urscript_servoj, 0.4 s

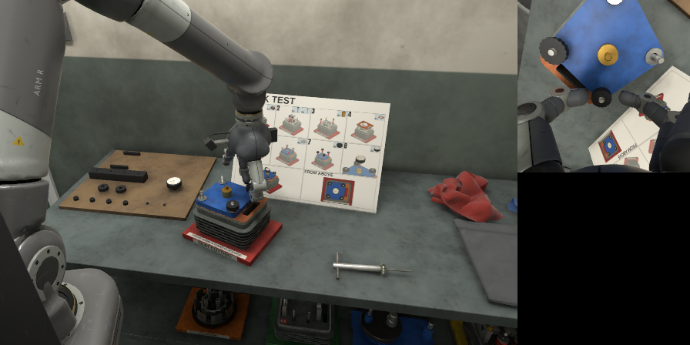R joints 17 26 -35 107 2 62 -86, 415 -368 125, 1 0 -100, 99 13 1, 41, tips 0 -33 158, 30 125 157, 0 32 160, -30 125 157. Torso joints 709. Base. Camera -328 -270 622, 85 -14 -52, -16 -99 0
servoj([0.3011, 0.4462, -0.6195, 1.8732, 0.0382, 1.0782, -1.5019])
rq_move(186)
set_thumb([0.000, -0.033, 0.158])
set_index([0.030, 0.125, 0.157])
set_middle([0.000, 0.032, 0.160])
set_ring([-0.030, 0.125, 0.157])
set_torso([0.709])
set_base([0.000, 0.000, 0.0000])

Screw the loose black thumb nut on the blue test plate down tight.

servoj([0.3054, 0.4498, -0.6192, 1.8688, 0.0353, 1.0774, -1.5073])
rq_move(188)
set_thumb([0.000, -0.031, 0.158])
set_index([0.030, 0.124, 0.157])
set_middle([0.000, 0.029, 0.160])
set_base([0.000, 0.000, -0.0001])
